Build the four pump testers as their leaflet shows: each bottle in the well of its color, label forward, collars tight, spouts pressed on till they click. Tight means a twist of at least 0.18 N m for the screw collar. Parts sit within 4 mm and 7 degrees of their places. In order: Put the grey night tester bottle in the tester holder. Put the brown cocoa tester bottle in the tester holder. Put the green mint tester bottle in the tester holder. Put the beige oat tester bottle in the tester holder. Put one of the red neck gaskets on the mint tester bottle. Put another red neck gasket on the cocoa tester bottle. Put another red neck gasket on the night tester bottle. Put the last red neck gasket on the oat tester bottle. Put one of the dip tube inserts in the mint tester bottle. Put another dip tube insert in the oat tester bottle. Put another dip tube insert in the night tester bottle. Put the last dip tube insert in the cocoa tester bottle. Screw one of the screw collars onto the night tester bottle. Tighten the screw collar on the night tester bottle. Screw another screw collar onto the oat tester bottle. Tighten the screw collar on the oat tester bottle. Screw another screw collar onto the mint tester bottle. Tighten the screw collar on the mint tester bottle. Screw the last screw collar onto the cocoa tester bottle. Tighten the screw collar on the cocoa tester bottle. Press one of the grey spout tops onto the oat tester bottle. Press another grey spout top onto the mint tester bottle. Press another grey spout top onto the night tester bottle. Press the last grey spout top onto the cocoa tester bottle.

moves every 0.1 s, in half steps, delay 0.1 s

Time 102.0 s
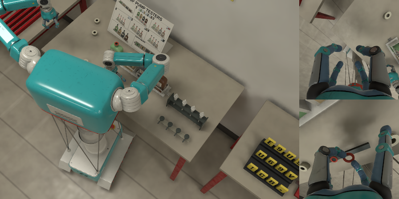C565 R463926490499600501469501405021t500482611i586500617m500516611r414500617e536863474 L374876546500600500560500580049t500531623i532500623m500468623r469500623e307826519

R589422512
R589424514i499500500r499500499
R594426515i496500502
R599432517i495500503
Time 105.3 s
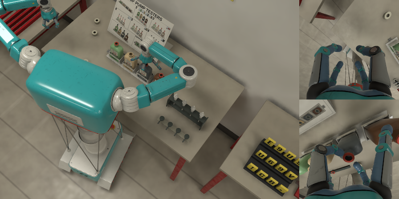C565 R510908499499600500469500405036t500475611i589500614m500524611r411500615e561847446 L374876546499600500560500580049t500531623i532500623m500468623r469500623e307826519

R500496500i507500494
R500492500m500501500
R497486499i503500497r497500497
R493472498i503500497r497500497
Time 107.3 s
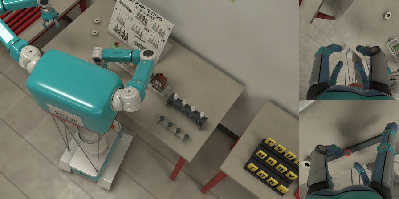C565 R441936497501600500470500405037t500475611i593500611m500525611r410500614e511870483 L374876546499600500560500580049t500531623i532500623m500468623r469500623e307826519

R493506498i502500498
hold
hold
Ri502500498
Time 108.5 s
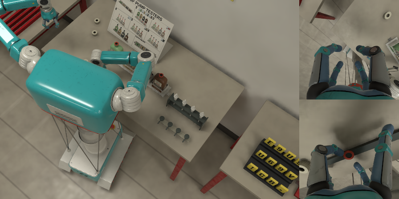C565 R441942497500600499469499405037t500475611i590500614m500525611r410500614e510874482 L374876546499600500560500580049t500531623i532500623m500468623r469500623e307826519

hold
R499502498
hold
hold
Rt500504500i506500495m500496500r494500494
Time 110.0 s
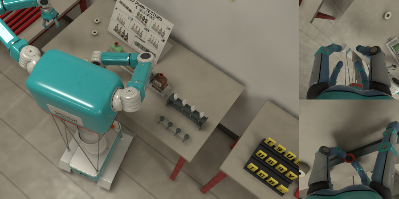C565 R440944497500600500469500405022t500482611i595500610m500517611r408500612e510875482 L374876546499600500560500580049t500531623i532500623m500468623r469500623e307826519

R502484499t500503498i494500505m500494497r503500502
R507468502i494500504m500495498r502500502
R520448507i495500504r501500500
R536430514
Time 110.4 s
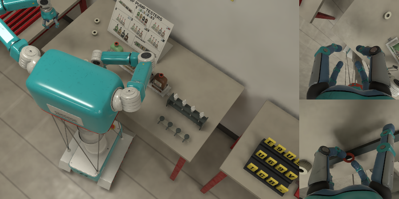C565 R441941497500600500469500405021t500482611i590500614m500516610r413500616e511873482 L374876546499600500560500580049t500531623i532500623m500468623r469500623e307826519

R554416522i496500503r500500499
R572408530i499500501r504500503
R580408533r506500503
R582410532
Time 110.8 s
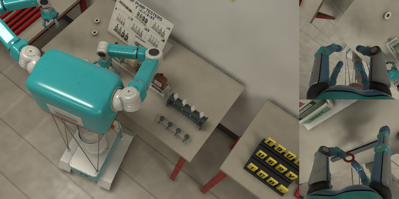C565 R452924502500600500469500405021t500482611i586500617m500516611r414500616e522862482 L374876546500600500560500580049t500531623i532500623m500468623r469500623e307826519

R583412532r503500501
R587414535r502500501
R590430538
R592450537
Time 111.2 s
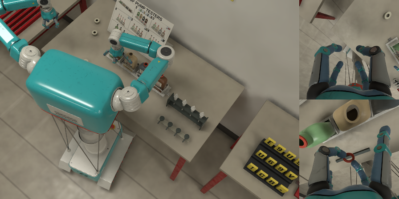C565 R470906509500600500469500405021t500482611i586500617m500516611r419500619e535850476 L374876546499600500560500580049t500531623i532500623m500468623r469500623e307826519

R576476530
R554492522
R528500511
R508500503
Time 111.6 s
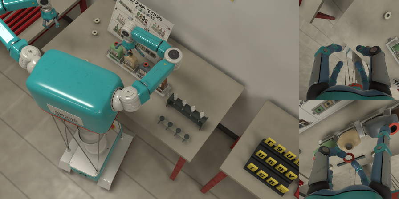C565 R487900516499600499469499405021t500482611i586500617m500516611r421500620e543846470 L374876546499600500560500580049t500531623i532500623m500468623r469500623e307826519

hold
R499498498
hold
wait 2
R499518498
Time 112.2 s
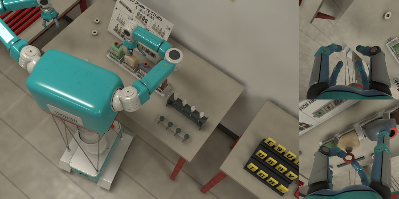C565 R488900516500600499469499405021t500482611i586500617m500516611r421500620e543846470 L374876546499600500560500580049t500531623i532500623m500468623r469500623e307826519

R500538500
R502540499
R500528500
R499514496
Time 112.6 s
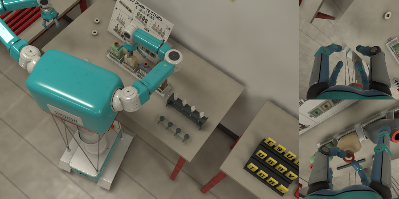C565 R488907517500600499469499405021t500482611i586500617m500516611r421500620e543850470 L374876546499600500560500580049t500531623i532500623m500468623r469500623e307826519

hold
hold
hold
Rt500502499m500497499
Rt500501500m500499500
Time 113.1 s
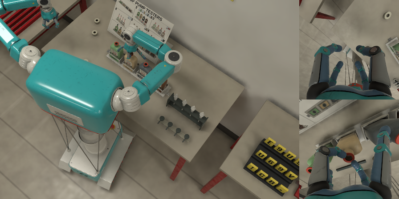C565 R488908516500600499469499405021t500482611i586500617m500516611r421500620e543851470 L374876546499600500560500580049t500531623i532500623m500468623r469500623e307826519

Rt500498500m500502500
Rt500497500m500503500
Rt500495500m500506500r499500499
Rt500492501i505500496m500510500r491500495
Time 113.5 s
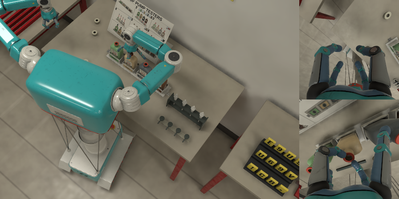C565 R488908516500600499469499405023t500481611i586500617m500517611r421500620e543851470 L374876546499600500560500580049t500531623i532500623m500468623r469500623e307826519

Ri507500494m500509500r487500492
Rt500495500r487500492
Ri506500495r491500493
Rr495500495
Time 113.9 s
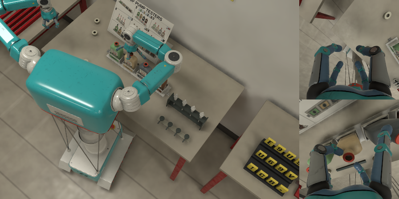C565 R488908516500600499469499405040t500473611i589500614m500527611r408500612e543851470 L374876546499600500560500580049t500531623i532500623m500468623r469500623e307826519

R500496500i505500495
R500490500i505500495r497500497
R497482499r497500497
R499474498
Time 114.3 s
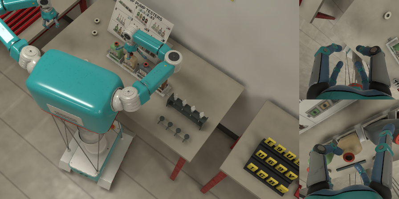C565 R488907516500600499469499405042t500472611i591500613m500528611r408500612e543850470 L374876546499600500560500580049t500531623i532500623m500468623r469500623e307826519

R499470498i505500496
R499468498
R499474498
hold
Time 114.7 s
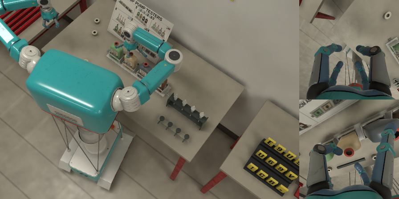C565 R488902516500600500469499405042t500472611i594500611m500528611r408500612e543848470 L374876546499600500560500580049t500531623i532500623m500468623r469500623e307826519

hold
hold
Rt500498502i499500501m500502502r498500498
Rt500489509i494500505m500511509r503500502
Rt500477513i485500510m500528513r511500507
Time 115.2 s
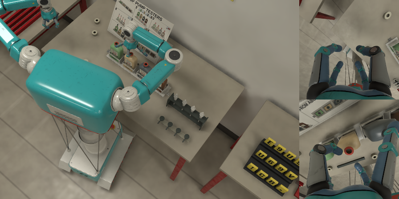C565 R488901516500600499469499405047t500469614i595500610m500530614r410500614e543847470 L374876546499600500560500580049t500531623i532500623m500468623r469500623e307826519

Rt500464511i480500513m500537511r515500509
Rt500466504i482500510m500534504r513500507
Rt500477499m500522499r507500503
Rr502500500
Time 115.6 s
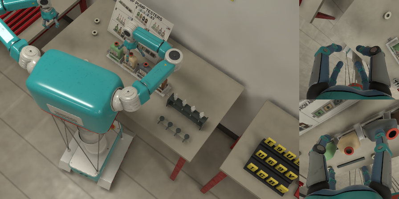C565 R488901516500600499469499405125t500431624i575500622m500569624r429500625e543847470 L374876546499600500560500580049t500531623i532500623m500468623r469500623e307826519

Rr498500498
Rr497500497
R503496497t500510500i491500500m500492500r504500497
R509494490500502500500t500513500i488500500m500488500r509500497
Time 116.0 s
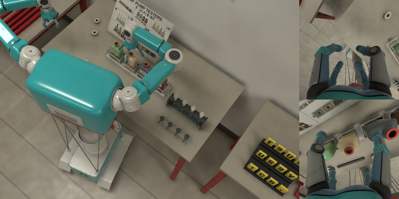C565 R488901516500600499469499405126t500429623i571500624m500571624r432500625e544847470 L374876546499600500560500580049t500531623i532500623m500468623r469500623e307826519

R517492483500506500500i489500500
R526492475502510499500t500508499i490500499m500490499r508500498
R537492468502512499500t500506500i489500500m500490500r511500500
R547492460500516500500t500506500i489500500m500489500r512500500
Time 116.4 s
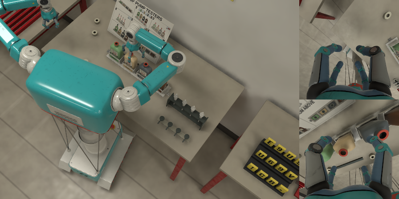C565 R494900511500600500463500407100t500443623i556500623m500557623r443500623e549846464 L374876546499600500560500580049t500531623i532500623m500468623r469500623e307826519

R551492454498520501500t500505500i488500500m500489500r513500500
R555492448500524500500t500506500i489500500m500489500r512500500e546486437
R555494448500526500500t500507500i488500500m500489500r512500500e543482434
R556494446500528500500t500508500i488500500m500488500r512500500
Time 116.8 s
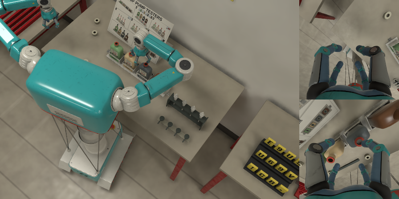C565 R505899501500600500448500415081t500450623i543500623m500544624r458500623e558844451 L374876546499600500560500580049t500531623i532500623m500468623r469500623e307826519

R556494446500528500500t500508500i488500500m500488500r512500500
R554494446500528500500t500508500i488500500m500488500r512500500
R554492446500530500500t500512500i487500500m500487500r512500500
R554494446498530501500t500512500i494500500m500494500r505500500
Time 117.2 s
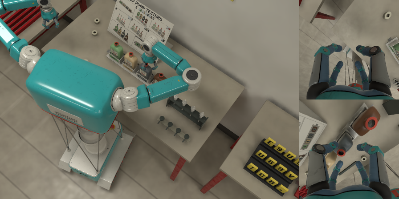C565 R517898490500600501431500428057t500460623i530500624m500531624r471500623e565840435 L374876546499600500560500580049t500531623i532500623m500468623r469500623e307825519

R554494446498530501500t500512500i494500500m500494500r505500500
R553494445500532500500t500509500i498500500m500498500r501500500
R551494443500532500500t500503499i492500498m500491498r508500498
R551494443499530498500t500503500i498500500m500497500r502500500
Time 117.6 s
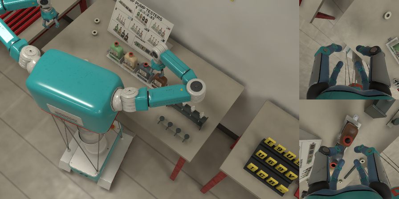C565 R529897478499600501416500446039t500473623i524500623m500525623r475500623e568836417 L374876546499600500560500580049t500531623i532500623m500468623r469500623e307825519

R551494443499528498500i496500499m500496499r503500499
R551494443500528500500t500506499i494500498m500494498r506500498
R551494443500528500500t500501500i501500500m500501500r499500500
R550494442500526500500t500502500i503500501
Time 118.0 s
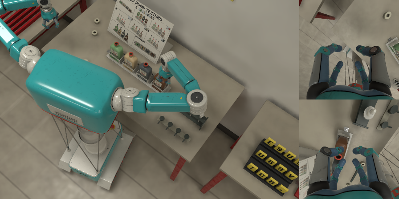C565 R539896467500600501407500463031t500476623i519500622m500520622r480500622e567831404 L374876546499600500560500580049t500531623i532500623m500468623r469500623e307825519

R548494442500524500500m500504501
R546496443500522500500
R543498446500520500500
R536500456500516500500
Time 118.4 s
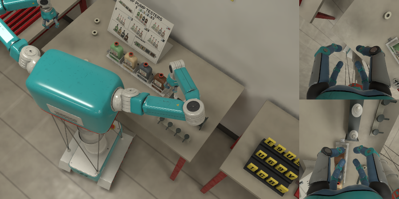C565 R550896454500600501402500482033t500477623i523500623m500523623r477500623e560821385 L374876546499600500560500580049t500531623i532500623m500468623r469500623e307825519

R527504466500510500500
R517508478500506500500
R510506487
R504502494
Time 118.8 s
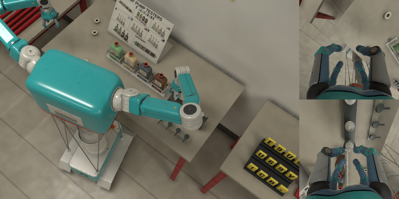C565 R554897449500600501401500487033t500477623i523500623m500523623r477500623e557818381 L374876546499600500560500580049t500531623i532500623m500468623r469500623e307825519

R501500497
hold
hold
hold
R500512500498502501500
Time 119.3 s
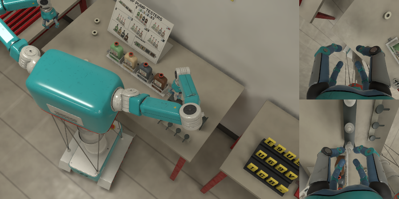C565 R554898448500600501401500487033t500477623i523500623m500523623r477500623e557818380 L374876546499600500560500580049t500531623i532500623m500468623r469500623e307825519

R498526501
R500534500
R499536498499500498500
R499528498
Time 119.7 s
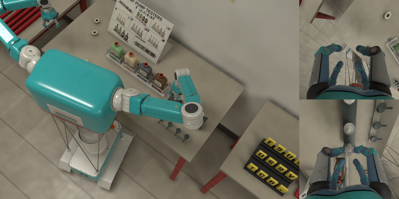C565 R554904448500600500401500488033t500477623i523500623m500523623r477500623e558820382 L374876546499600500560500580049t500531623i532500623m500468623r469500623e307825519

R497518499
R500508500
hold
hold
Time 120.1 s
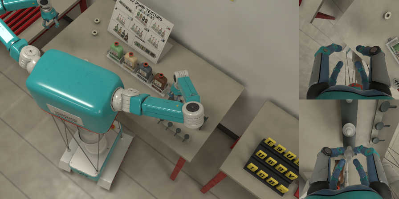C565 R554908448500600500401500488033t500477623i523500623m500523623r477500623e560822384 L374876546499600500560500580049t500531623i532500623m500468623r469500623e307825519

hold
Rt500504500i495500500m500495500r504500501
hold
Rt500505500i494500500r504500500
Rt500505500i494500500m500495500r506500500
Rt500504500i494500500m500495500r506500500
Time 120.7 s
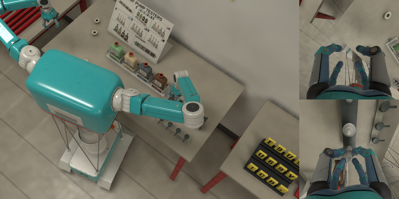C565 R554908448500600500401500488024t500481623i518500624m500519623r481500623e560822384 L374876546499600500560500580049t500531623i532500623m500468623r469500623e307825519

Rt500504500i494500500m500495500
Rt500505500i494500499m500495500r506500499
Ri494500499m500495500r506500499
Rt500505500i494500500m500495500r506500500
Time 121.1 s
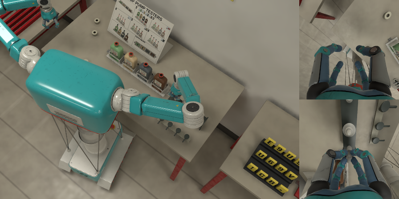C565 R554908448500600500401500488013t500487623i512500624m500513624r487500624e560822384 L374876546499600500560500580049t500531623i532500623m500468623r469500623e307825519

Rt500501500i497500499m500498499r502500499
Rt500505497i491500495m500492495r509500495
Rt500509494i485500490m500485491r515500490
Rt500511493i482500489m500483490r518500489
Rt500510494i483500490r517500490
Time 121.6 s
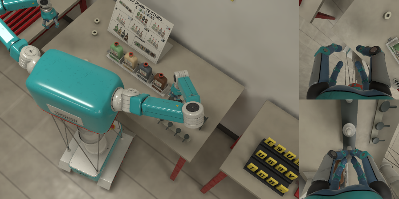C565 R554908448500600500401500488010t500489622i511500623m500512623r488500623e560822384 L374876546499600500560500580049t500531623i532500623m500468623r469500623e307825519

R499490498
R499476498
R500450500
R500424500
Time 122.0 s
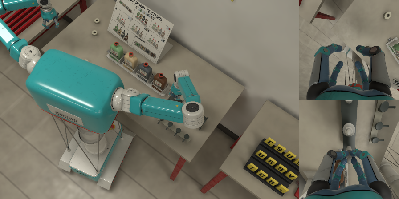C565 R554906448500600500401500488010t500489622i511500623m500512623r488500623e559821383 L374876546499600500560500580049t500531623i532500623m500468623r469500623e307825519

R499402498
R499386498e478482472
R487392510
R467410530
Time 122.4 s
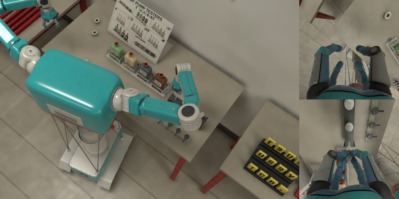C565 R554886448501600500401501488010t500489622i511500623m500512623r488500623e555816378 L374876546499600500560500580049t500531623i532500623m500468623r469500623e307825519

R444434554
R424452575
R413466584
R410472587e538534644
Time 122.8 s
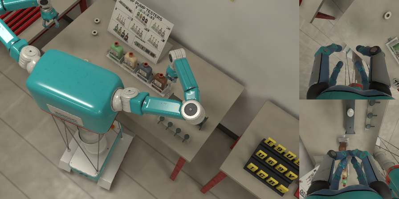C565 R541870462501600500401501488010t500489622i511500623m500512623r488500623e564822397 L374876546499600500560500580049t500531623i532500623m500468623r469500623e307825519

R408480588501500502500e519526652
R406486589e500518653
R406492589e483514648
R406496589e467510644
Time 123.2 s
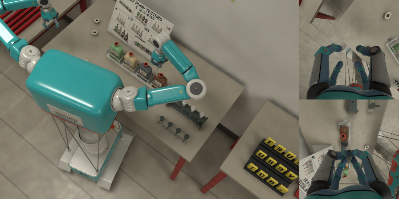C565 R521867481500600500401500488010t500489622i511500623m500512623r488500623e565827430 L374876546499600500560500580049t500531623i532500623m500468623r469500623e307826519

R406498589e452506635
R406498589e441502624
R406498589
R406498589501500502500
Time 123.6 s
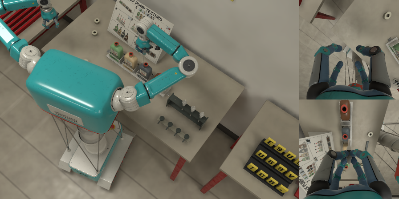C565 R504867498501600499401501488010t500489622i511500623m500512623r488500623e556827451 L374876546499600500560500580049t500531623i532500623m500468623r469500623e307826519

R406496589
R408496588
R407498586
R409500585
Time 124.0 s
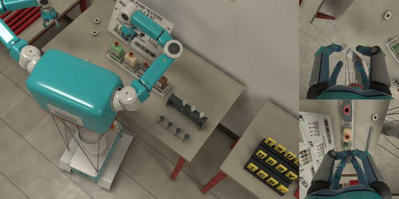C565 R484867518500600499401500488010t500489622i511500623m500512623r488500623e538827472 L374876546499600500560500580049t500531623i532500623m500468623r469500623e307826519

R423502573
R443504552e429494532
R467504530
R487500511
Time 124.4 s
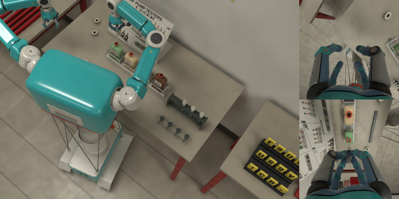C565 R466868534500600499401500488010t500489622i511500623m500512623r488500623e516826484 L374876547499600500560500580049t500531623i532500623m500468623r469500623e307826519

R497500503
hold
hold
hold
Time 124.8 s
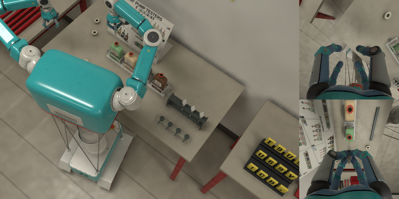C565 R466868536500600500401500488010t500489622i511500623m500512623r488500623e516827485 L374876546499600500560500580049t500531623i532500623m500468623r469500623e307826519

R502504495
R502514493
R500524496
R499534496
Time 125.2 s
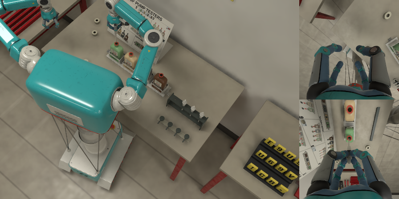C565 R466871535500600500401500488010t500489622i511500623m500512623r488500623e517828485 L374876546499600500560500580049t500531623i532500623m500468623r469500623e307826519

R499560498
R500580500t500509495i483500489m500485491
R499578498
R499560498
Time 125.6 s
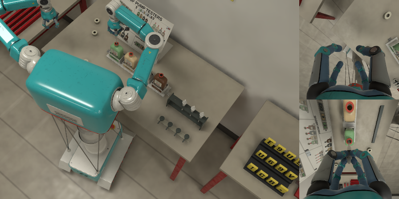C565 R466885535500600500401500488010t500489622i511500623m500512623r488500623e518837485 L374876546499600500560500580049t500531623i532500623m500468623r469500623e307826519

R499532498
R499510498
hold
hold
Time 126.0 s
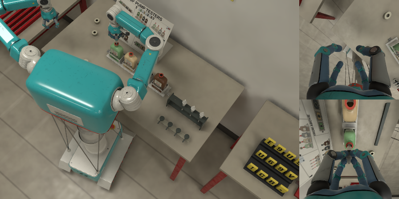C565 R466891535500600500401500488010t500489622i511500623m500512622r488500623e519840485 L374876546499600500560500580049t500531623i532500623m500468623r469500623e307826519

hold
R499502496
R499510496
R499518496
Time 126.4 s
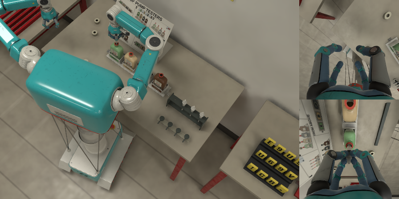C565 R466892535500600500401500488010t500489622i511500623m500512622r488500623e519841485 L374876546499600500560500580049t500531623i532500623m500468623r469500623e307826519

R499524496502500499500e504510499
R499536498e502514499
R500542500
R499536498
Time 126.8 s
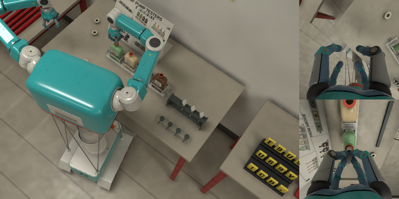C565 R466898534500600500401500488010t500489622i511500623m500512622r488500623e519843485 L374876546499600500560500580049t500531623i532500623m500468623r469500623e307826519

R499528498
hold
R499502498
hold
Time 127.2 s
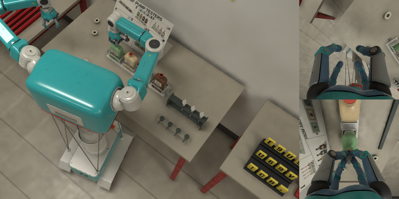C565 R466904534500600501401500488010t500489622i511500623m500512622r488500623e519846485 L374876546499600500560500580049t500531623i532500623m500468623r469500623e307825519

hold
Rt500507496i487500493m500489494r513500493
Rt500502499i495500498m500496498r504500498
Rt500499500i501500500m500501500r499500500
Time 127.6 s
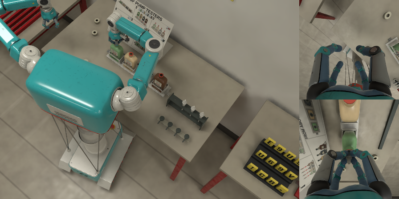C565 R466904534500600501401500488010t500489622i511500623m500512622r488500623e519846485 L374876546499600500560500580049t500531623i532500623m500468623r469500623e307825519

Rt500498500i502500500m500502500r498500500
Rt500497500i503500500m500503500r497500500
Rt500496500i504500500m500504500r496500500
Rt500490500i511500500m500510500r490500500
